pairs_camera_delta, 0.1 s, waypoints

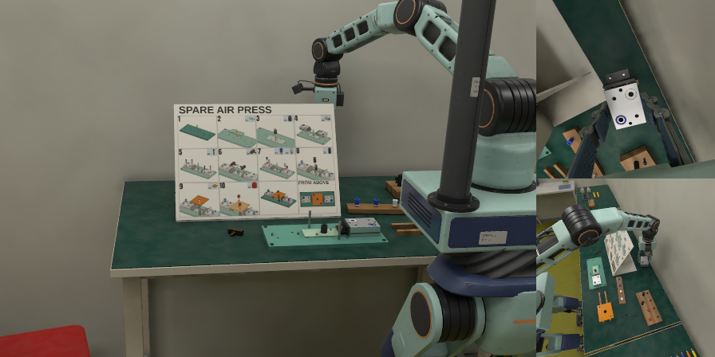R 155 -86 1894, -3 94 34, 8 -33 94, 53. Base. Camera 649, 3 -94 -33

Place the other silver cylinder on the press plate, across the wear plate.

position x=+26 y=+1 z=+0 rotation rx=+0.1 ry=+0.8 rz=+0.6 grip=-11 | base forward=+0 left=+0 turn_left=+0.0
